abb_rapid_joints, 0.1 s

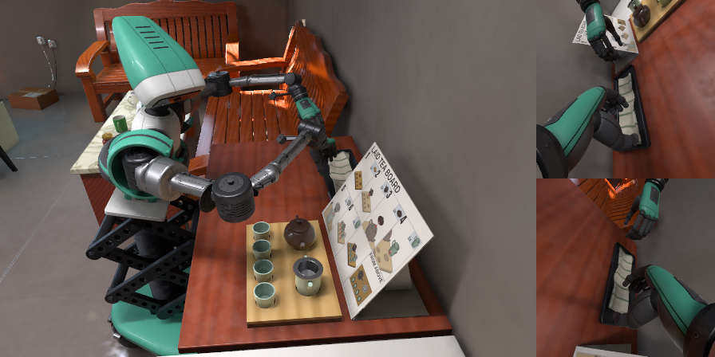R joints 103 37 -81 90 95 -56 -27, 606 -28 136, 22 1 -98, 26 96 7, 55, tips 15 12 124, 21 82 125, 4 82 125, -13 82 122, -28 85 109. L joints 100 60 -78 90 110 -63 -53, 602 226 132, 22 1 -98, -26 97 -4, 55, tips 15 -12 124, 21 -82 125, 4 -82 125, -13 -82 121, -28 -84 109. Torso joints 153. Base. Camera 397 -1105 803, 2 84 -55, 100 -5 -4
T_ROB_R: MoveAbsJ [102.5,37.3,-80.8,90.2,94.9,-56.2,-27.2], vmax, fine, tool0;
T_ROB_R: g_MoveTo 54.9;
T_ROB_R: Set_thumb [14.9,11.7,124.3];
T_ROB_R: Set_index [21.0,81.6,125.3];
T_ROB_R: Set_middle [3.7,81.5,125.1];
T_ROB_R: Set_ring [-12.7,82.3,121.9];
T_ROB_R: Set_little [-27.8,84.8,109.5];
T_ROB_L: MoveAbsJ [100.0,60.4,-77.8,90.2,110.0,-63.5,-53.4], vmax, fine, tool0;
T_ROB_L: g_MoveTo 55.2;
T_ROB_L: Set_thumb [14.8,-11.6,124.4];
T_ROB_L: Set_index [21.1,-82.0,125.2];
T_ROB_L: Set_middle [4.1,-81.5,125.1];
T_ROB_L: Set_ring [-12.7,-82.0,121.3];
T_ROB_L: Set_little [-28.0,-84.4,109.3];
Set_torso [152.9];
Set_base [0.0,0.0,0.0];

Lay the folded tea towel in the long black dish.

Stop;
